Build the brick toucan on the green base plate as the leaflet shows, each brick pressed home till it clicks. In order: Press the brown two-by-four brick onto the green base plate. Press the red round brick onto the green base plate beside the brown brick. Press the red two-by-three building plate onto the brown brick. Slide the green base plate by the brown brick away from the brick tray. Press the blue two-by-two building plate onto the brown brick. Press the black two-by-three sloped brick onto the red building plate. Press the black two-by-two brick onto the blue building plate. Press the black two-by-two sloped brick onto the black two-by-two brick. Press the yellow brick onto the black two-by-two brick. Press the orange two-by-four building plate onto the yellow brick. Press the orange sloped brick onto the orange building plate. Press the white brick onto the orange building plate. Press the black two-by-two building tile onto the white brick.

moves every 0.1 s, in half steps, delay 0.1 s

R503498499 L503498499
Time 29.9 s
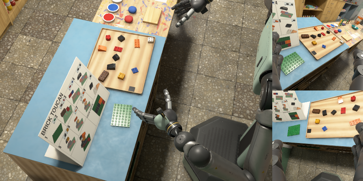C558 R558758516424563482504532595126t500425645i523574647m500574647r477574647e656728585 L525772405452525584580473554126t500576645i523426647m500426647r477426647e621794330

R503496499 L503496499
R503486499e500490500 L502486501e498488499
R502474501e500476500 L502474501e497476501
R502464501e500464500 L503464499e499464502
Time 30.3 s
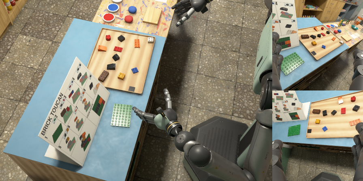C558 R558756516424563482504532594126t500425645i523574647m500574647r477574647e656727585 L525770405452525584580473554126t500576645i523426647m500426647r477426647e621793330

R503456499e498460499 L503456499e498458499
R503446499e496454500 L503444499e493452497
R503446499e496454499 L502446501e493454497
R503454499e498458499 L502454501e496458499
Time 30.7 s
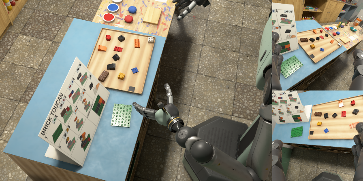C558 R558746516424563482504532595126t500425645i523574647m500574647r477574647e656718585 L525760405452525584580473554126t500576645i523426647m500426647r477426647e620784330

R502460501e498462499 L502458501e500460500
R502458501e498460499 L503456499e500458500
R503456499e498460499 L503458499e500460500
R503458499e500460500 L503460499e499460502
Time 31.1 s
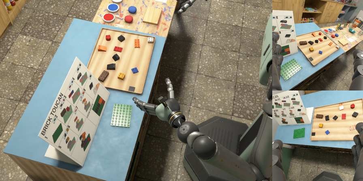C558 R558737516424563482504532595126t500425645i523574647m500574647r477574647e656709585 L525750405452525584580473554126t500576645i523426647m500426647r477426647e620775330

R503460499e500460500 L503460499e499460502
R502458501e500458500 L502456501e500458500
R503456499e500458500 L502456501e498458499
R504460500e500462500 L504460500e500460500
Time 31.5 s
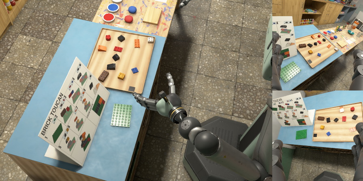C558 R558728516424563482504532595126t500425645i523574647m500574647r477574647e656700585 L525741405452525584580473554126t500576645i523426647m500426647r477426647e620766330

R504456500e498460499 L503458499e498460499
R502460501e498462499 L503460499e497460501
R502460501e498462499 L502458501e499460502
R503458499e500458500 L502456501e499458502
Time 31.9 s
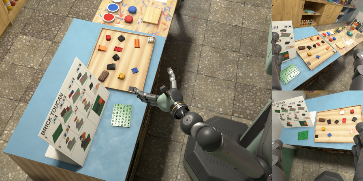C558 R558719516424563482504532595126t500425645i523574647m500574647r477574647e656691585 L525733405452525584580473554126t500576645i523426647m500426647r477426647e620757330

R503460499e500458500 L503460499e502458501
R503468499e502464501 L503468499e506462502
R503482499e502478501 L504482500e503476503
hold
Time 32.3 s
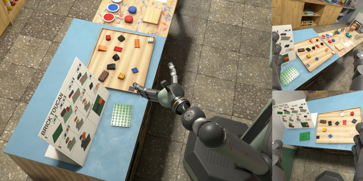C558 R558712515424563482504532594126t500425645i523574647m500574647r477574647e656683585 L525725405452525584580473554126t500576645i523426647m500426647r477426647e621748330

R502496501 L502498501
hold
hold
hold
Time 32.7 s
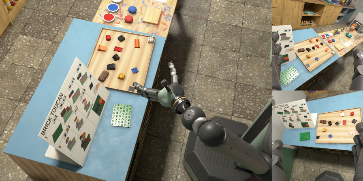C558 R558712516424563482504532595126t500425645i523574647m500574647r477574647e656682585 L525725405452525584580473554126t500576645i523426647m500426647r477426647e621747330

B501500501
R504498500 B504499509
B509498521
B514496534
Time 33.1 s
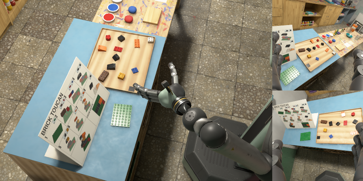C558 R556712514424563480502532595126t500425645i523574647m500574647r477574647e654682586 L525725403450525583579473555126t500576645i523426647m500426647r477426647e621747330

B519495546
B524494557
B528494565
B531494571
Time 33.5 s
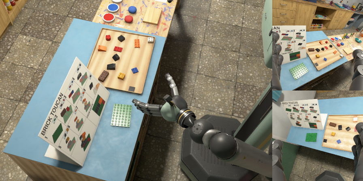C558 R541712504428563471491532594126t500425645i523574647m500574647r477574647e628682586 L524725390441525577572473564126t500576645i523426647m500426647r477426647e628747329

L503498497 B532494575
B531494575
B531494574
B529494569
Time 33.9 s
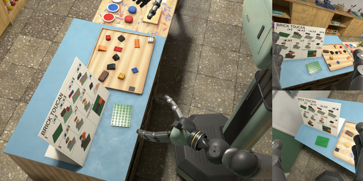C558 R514712477437563454468533589126t500425645i523574647m500574647r477574647e584682580 L525725362424525559554473580126t500576645i523426647m500426647r477426647e641747329

B527494564
B523495556
B518495544
B514496533
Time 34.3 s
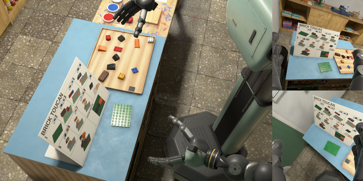C558 R499712453446563444452532582126t500425645i523574647m500574647r477574647e547682566 L532725342414525545538473588126t500576645i523426647m500426647r477426647e652747331

B509498520
hold
hold
hold
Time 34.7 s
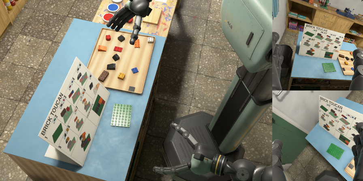C558 R496712446449563441448532579126t500425645i523574647m500574647r477574647e535682560 L534725337412525540534473590126t500576645i523426647m500426647r477426647e656747332

hold
hold
hold
hold
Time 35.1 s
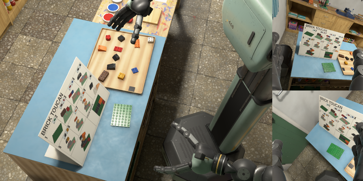C558 R497712446449563441448532579126t500425645i523574647m500574647r477574647e536682560 L534725337412525540534473590126t500576645i523426647m500426647r477426647e655747332

hold
hold
R504498501
R502500501498500499500
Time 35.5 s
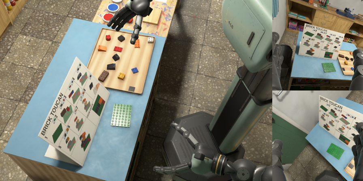C558 R497712446449563441448532579126t500425645i523574647m500574647r477574647e536682560 L534725337412525540534473590126t500576645i523426647m500426647r477426647e655747332

R501500498497502497500
R501500498494506493500
R501502496491508490500
R501504496488510487500
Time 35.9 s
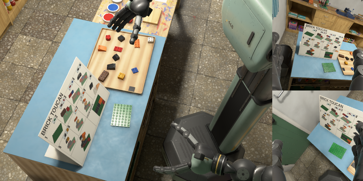C558 R496712446450563441452537580126t500425645i523574647m500574647r477574647e536682560 L534725337412525540534473590126t500576645i523426647m500426647r477426647e655747332

R500504494485514483500e495516496
R500506494482516480500
R499508491482518476500
R497508490478522472500e493518495
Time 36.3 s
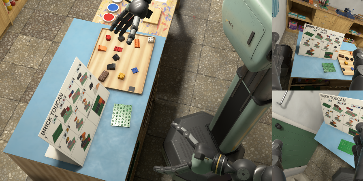C558 R496714444452562439466552579126t500425645i523574647m500574647r477574647e535684560 L534725337412525540534473590126t500576645i523426647m500426647r477426647e655747332

R498508489475524469500e494524493
R497510490472526466500e498524493 L502498501
R495512490471530463500e498524499
R495514490470532461500e498526495
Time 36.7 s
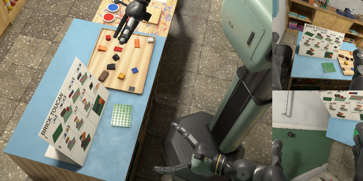C558 R495716441455562436496570571126t500425645i523574647m500574647r477574647e535688559 L534725337412525540534473590126t500576645i523426647m500426647r477426647e655747332

R495514490467534457500e501530496
R493514491466536455500e503532499
R490518492464538450500e505536498
R490518492464540450500e505534498
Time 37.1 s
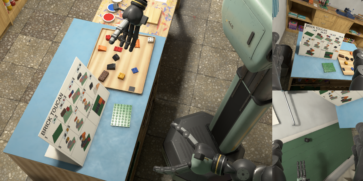C558 R493719439458561432538579548126t500425645i523574647m500574647r477574647e535694558 L534725337412525540534473590126t500576645i523426647m500426647r477426647e655747332

R490522494463544447500e507536494
R489522496462544443500e508536497
R487526499461546440500e511536498
R484526502460548437500e513538499
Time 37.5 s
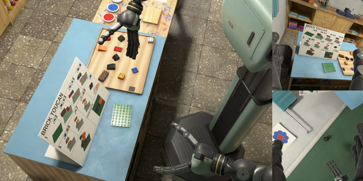C558 R490724437461558429578562508126t500425645i523574647m500574647r477574647e536702558 L534725337412525540534473590126t500576645i523426647m500426647r477426647e655747332

R483528504460548437500e517540500
R482532508461550435500e518540498
R480536514461552435500e522540500
R480538518459554433500e525540501
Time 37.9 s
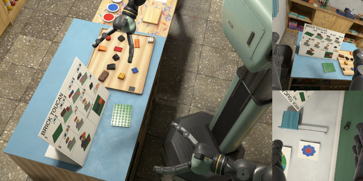C558 R486731438462556426592514463126t500425645i523574647m500574647r477574647e540710558 L534725337412525540534473590126t500576645i523426647m500426647r477426647e655747332

R481542521459554433500e527538502
R480544524459556433500e531536503
R480546531461556434500e533536504
R480548535459556433500e535534505
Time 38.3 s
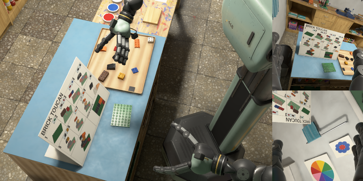C558 R481741443459554426562457434126t500425645i523574647m500574647r477574647e546718559 L534725337412525540534473590126t500576645i523426647m500426647r477426647e655747332

R481552538459558435500e536532505
R483554543462556436500e536530505
R486556548462556436500
R487556551463556441500
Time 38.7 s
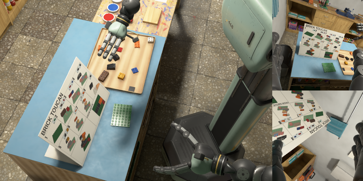C558 R476752452455554429502421439126t500425645i523574647m500574647r477574647e554725560 L534725337412525540534473590126t500576645i523426647m500426647r477426647e655747332

R490558554462558443500
R492558559464558443500
R496556561465556446500
R499556564467554451500e541512510
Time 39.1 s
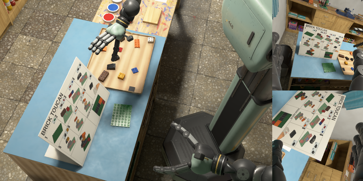C558 R473765464450556434446420473126t500425645i523574647m500574647r477574647e564730562 L534725337412525540534473590126t500576645i523426647m500426647r477426647e655747332

R503556565469554454500e541508511
R503554565470552456500e539506509
R506550562470550461500e538506508
R508548563473548464500e536504507
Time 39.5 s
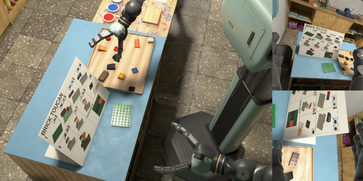C558 R473777478445560441419444518126t500425645i523574647m500574647r477574647e573732565 L534725337412525540534473590126t500576645i523426647m500426647r477426647e655747332

R510544562476544467500e534504507
R510542562477542470500e532500506
R513538556478540472500e529500507
R514534553482536476500e528500506
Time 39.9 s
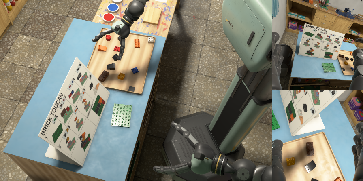C558 R475787492442563448420471553126t500425645i523574647m500574647r477574647e581732566 L534725337412525540534473590126t500576645i523426647m500426647r477426647e655747332

R514530548485534479500e526498506
R514526546486530482500e522496504
R513520539488526487500e519498505
R512520535490522487500e516498504
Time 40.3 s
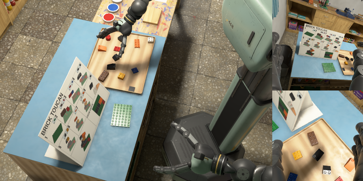C558 R477794502441567455433490573126t500425645i523574647m500574647r477574647e586731568 L534725337412525540534473590126t500576645i523426647m500426647r477426647e655747332

R509514527491518490500e512498502
R507510522494514493500e508498501
R507508516496510494500e506500502
R505502508e502500501
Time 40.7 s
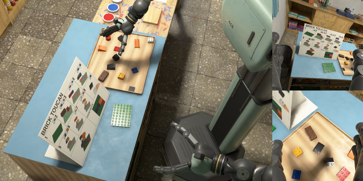C558 R479797508440568458442499582126t500425645i523574647m500574647r477574647e589731569 L534725337412525540534473590126t500576645i523426647m500426647r477426647e655747332

hold
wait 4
R504496500
hold
hold
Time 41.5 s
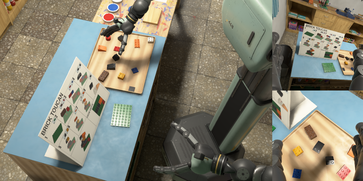C558 R479797508440568458443500582126t500425645i523574647m500574647r477574647e590731569 L534725337412525540534473590126t500576645i523426647m500426647r477426647e655747332

hold
Ri500502499r500502499
Ri500510496r500510496
Ri500517491r500517491
Ri500516492r500516492
Ri500516490r500516490
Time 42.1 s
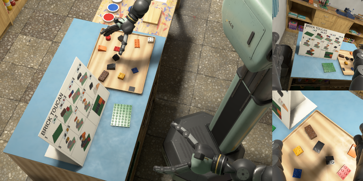C558 R479797508440568459443500582126t500425645i523582643m500574647r477582643e590731569 L534725337412525540534473590126t500576645i523426647m500426647r477426647e655747332

Ri500513491r500513491
hold
Ri500505496r500505496
Ri500504496r500504496
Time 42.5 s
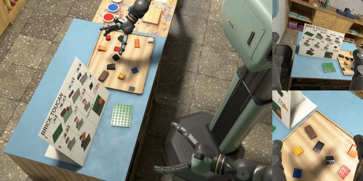C558 R479797508440568459443500582126t500424645i523598633m500574647r477598633e590731569 L534725337412525540534473590126t500576645i523426647m500426647r477426647e655747332

R499504497500498500500t500504500i500503497m500497500r500503497
R493514491501494498500t500507500m500493500
R486526482503486497500t500510500m500490500
R480538473505480498500t500510500m500490500
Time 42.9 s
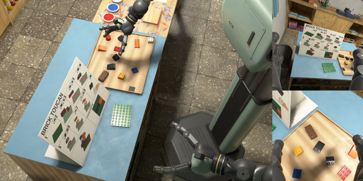C558 R479799507441569457441500581124t500428645i523602629m500570647r477602629e588731568 L534725337412525540534473590126t500576645i523426647m500426647r477426647e655747332

R474550467508474497500t500509500m500490500
R470560461508470495500t500508500m500490500
R467562457508468495500t500506499m500489499
R468562455508466495500t500506499m500489499
